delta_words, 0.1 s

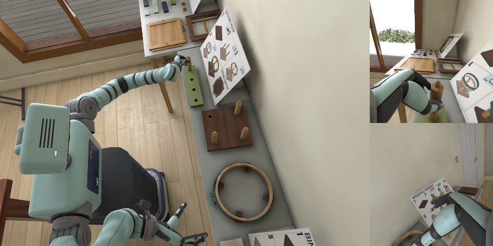R -47 698 19, 71 49 51, 57 3 -82, 81, tips 13 -10 103, 18 89 104, 3 90 105. L -83 956 829, 65 66 38, 50 0 -87, 11, tips 13 -21 104, 14 -53 105, 5 -37 59. Base. Camera 1874, -9 90 43, 99 10 0

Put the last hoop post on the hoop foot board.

R right 0 L right 0 close 11t501488497i501510497m500500498 B500500500
